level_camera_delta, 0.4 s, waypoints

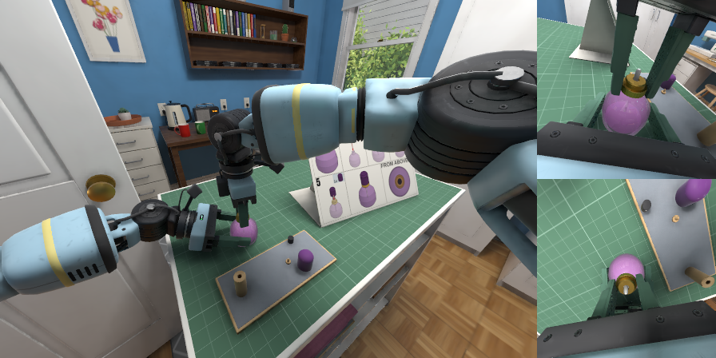R -64 295 331, 0 100 0, 34 0 -94, 32. L -62 339 332, 94 30 17, 18 -1 -98, 70. Base. Camera 372, 0 50 87, 100 0 0

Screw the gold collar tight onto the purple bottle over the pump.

R500500502500502500513 L501502499499499500490
